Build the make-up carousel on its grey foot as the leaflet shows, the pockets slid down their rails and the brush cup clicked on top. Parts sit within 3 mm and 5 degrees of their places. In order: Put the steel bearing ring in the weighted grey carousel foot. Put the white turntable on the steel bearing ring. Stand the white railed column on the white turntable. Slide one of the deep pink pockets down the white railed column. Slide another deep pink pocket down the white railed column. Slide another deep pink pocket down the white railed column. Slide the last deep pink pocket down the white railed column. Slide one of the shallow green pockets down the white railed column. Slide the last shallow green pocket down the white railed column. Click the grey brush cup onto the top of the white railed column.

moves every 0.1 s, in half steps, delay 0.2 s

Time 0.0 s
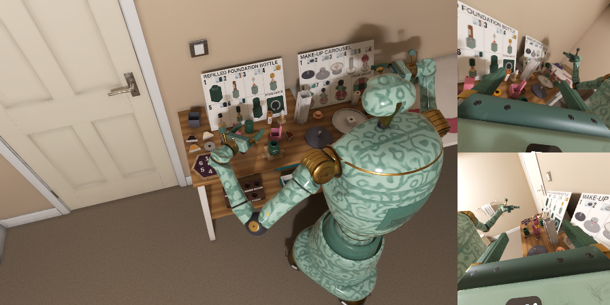C553 R649754539400507493494512599110e714803494 L508768481562506578576469443110e509791380

hold
R500498500
R497494499503500501500
R495486498505498506500e502498504
R489476496509498509500e503496505
R485466496513498513500e502492508
R481454494515498517500e501490511
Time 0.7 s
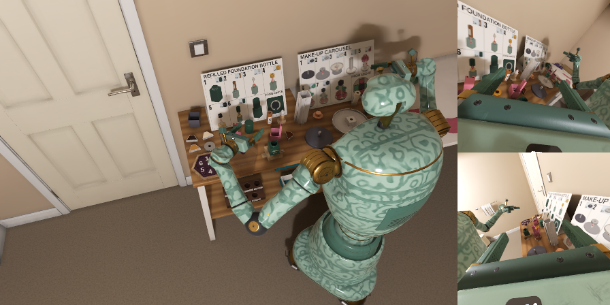C553 R648752539400505493493509599110e714803495 L508768481562506578576469443110e509792381

R480446492517498521500e502488513
R478438491517498525500e503488514
R477428489519498529500e504486516
R478420488517498534500e503484519
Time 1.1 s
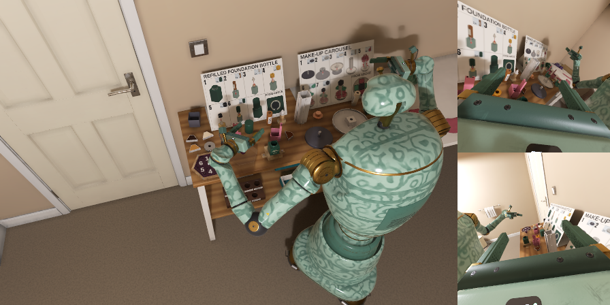C553 R644742538401494491491496600110e715800498 L508768481562506578576469443110e509791381

R482412487516498537500e503482519 L501498497
R485406488512500541500e503480519
R490402489508502543500e505478520
R495402494502504544500e505476520
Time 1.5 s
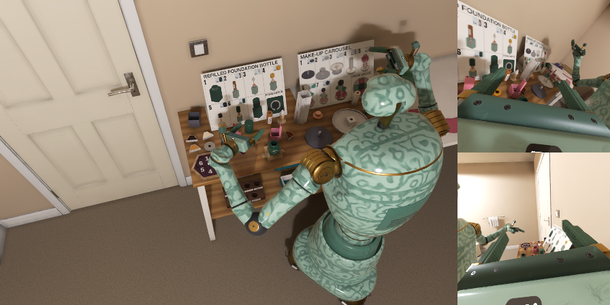C553 R640725536405472487492482598110e716795503 L508768481562506578576469443110e509791380

R498402501495506543500e505472522
R502408513488508542500e505472522
R502418526481512539500e506470521
R500432540474516533500e505468520
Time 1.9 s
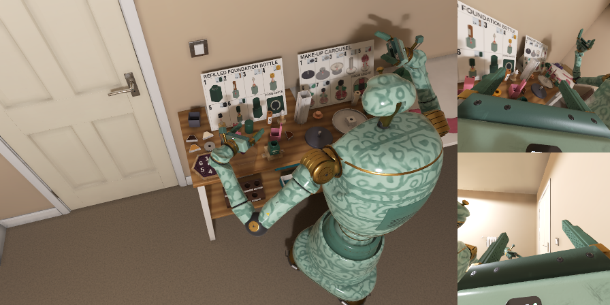C553 R638702535419441491502482598110e717789507 L508768481562506578576469443110e509792380

R496448554467520523500e507466519
R490468565461524515500e509466518
R486490574456528506500e511462517
R481512577453528497500e512460514
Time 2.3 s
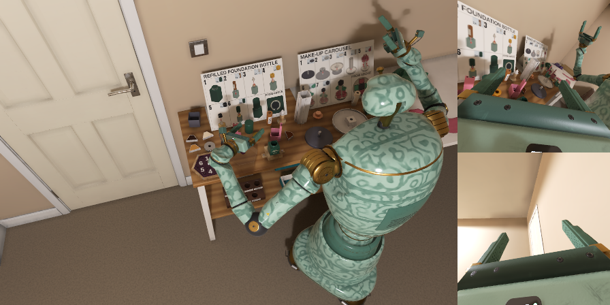C553 R637691546432428515517505598110e719782512 L508768481562506578576469443110e509791380

R476530577453528486500e510458515
R476542568456526475500e510456515
R474558560458524465500e511456512
R475572548461520459500e512456510
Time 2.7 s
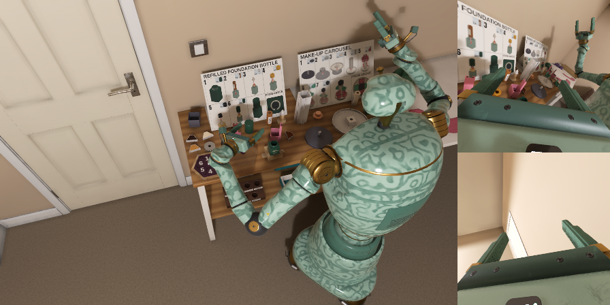C553 R632695562433444549537533587110e721773515 L508768481562506578576469443110e509792380

R480582535463516454500e513456507
R485590523465512448500e512458505
R489592510469508444500e509458504
R497590499472504445500e511462504
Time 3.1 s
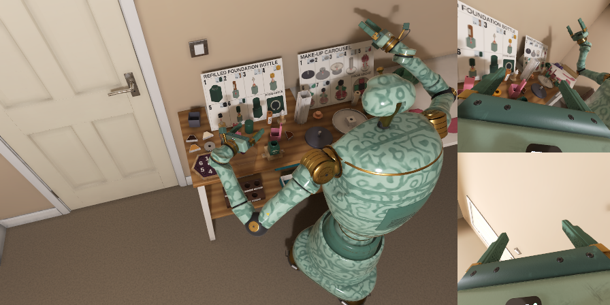C553 R628712570429482568559539571110e723765517 L508768481562506578576469443110e509791380

R505588488475500446500e512464501
R512584483477496446500e511468499
R517576476480492447500e508472498
R520568472483492453500
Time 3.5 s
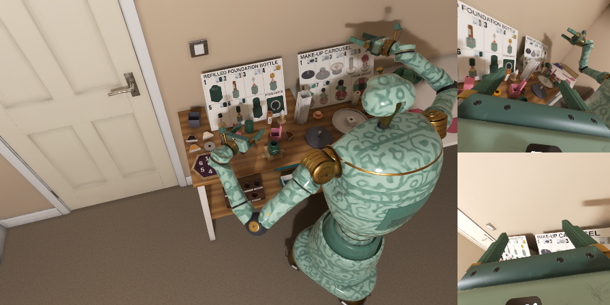C553 R628729570430518570572527565110e725758517 L508768481562506578576469443110e509791380

R521558471485490456500
R520548474486490462500
R521540476488490468500
R520532477491490473500
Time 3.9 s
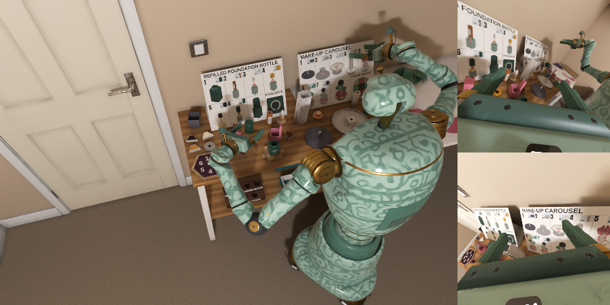C553 R632742564438548562574510567110e727753516 L508768481562506578576469443110e510791380

R515524481492490479500
R512516487493494486500
R507510492495496491500
hold
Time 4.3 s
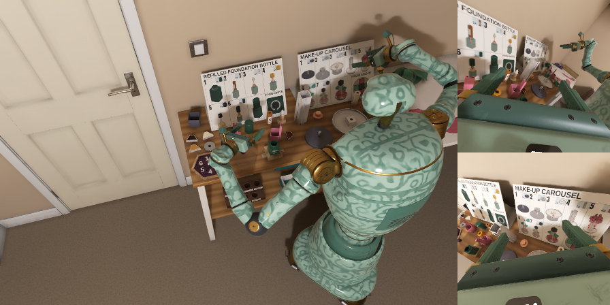C553 R636749560444563554570501572110e727751516 L508768481562506578576469443110e510791380

hold
hold
B500502501
B499506502
B498512504
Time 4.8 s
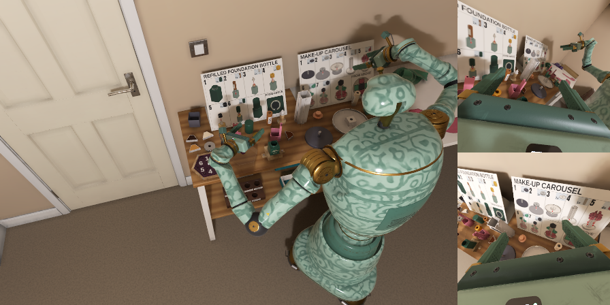C553 R636750559445564553569500572110e727751516 L508768481562506578576469443110e509791380

R498498496 B497519507
B495525510
B494530511
B494535513
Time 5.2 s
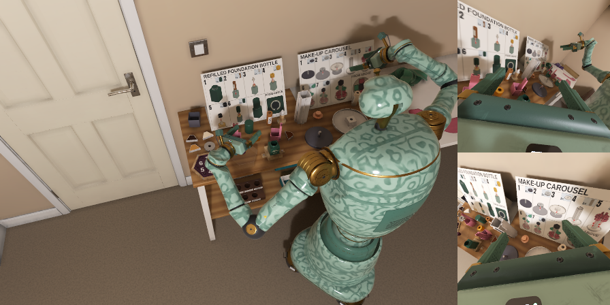C553 R627750556444564552568500574110e719751514 L500768474560506580577469444110e504791374

B493540515
B492545517
B491549518
B491551519
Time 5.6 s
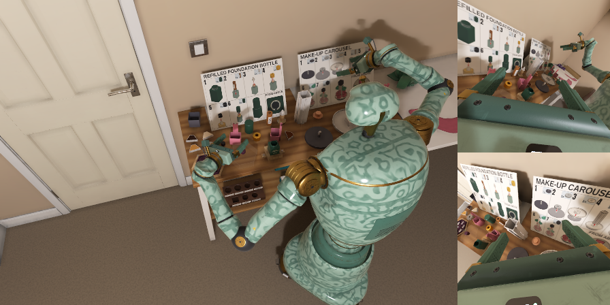C553 R606750547441564549564500576110e700751509 L484768460557506582579469448110e491791360

B490554520
B490555520
B489557521
B489557521
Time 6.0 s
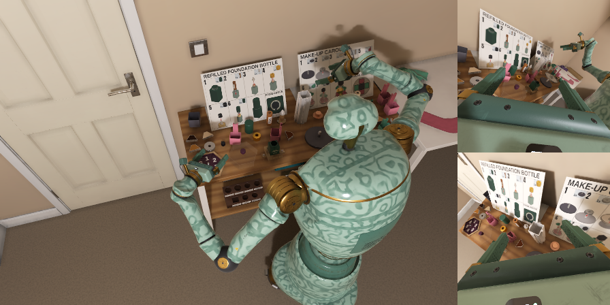C553 R579750533439564546560500580110e675751501 L462768439552506585582469452110e475791340

B489557521
B490556521
B490555521
B490553520
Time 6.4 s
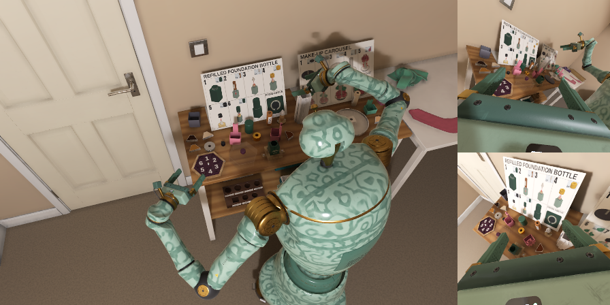C553 R555750518436564542556500583110e649751490 L442768419547506588585469457110e459791317

B491550518
B492546517
B493542515
B493537514
